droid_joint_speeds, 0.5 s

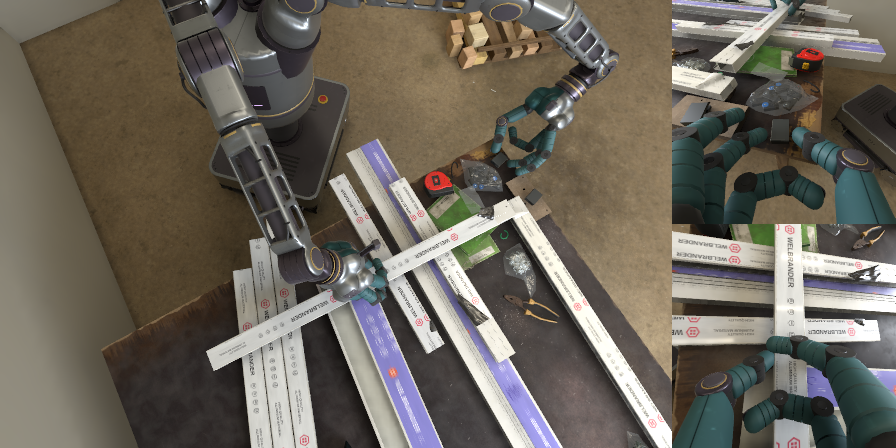R joints -43 87 -15 39 32 61 -19, 643 556 77, -19 46 -87, 72 66 20, 52, tips 0 -31 234, 37 -13 213, 0 50 235, -37 -35 156. L joints 95 58 -12 52 -130 -97 120, 128 882 24, 70 -43 -57, -53 -85 -1, 42, tips 0 29 232, 37 -78 235, 0 -41 235, -37 35 156. Torso joints 26. Camera 809 497 1175, -25 -7 -97, -27 96 0

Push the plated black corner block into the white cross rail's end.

[0.00, 0.00, 0.00, 0.00, 0.00, 0.00, 0.00, 0.81, 0.000, 0.000, 0.000, 0.000, 0.000, 0.000, 0.000, 0.000, 0.000, 0.000, 0.000, 0.000, 0.01, 0.01, 0.00, -0.03, 0.00, -0.02, 0.01, 0.80, 0.000, -0.002, -0.001, 0.000, 0.000, 0.000, 0.000, 0.000, 0.000, 0.000, 0.000, 0.000, 0.000]
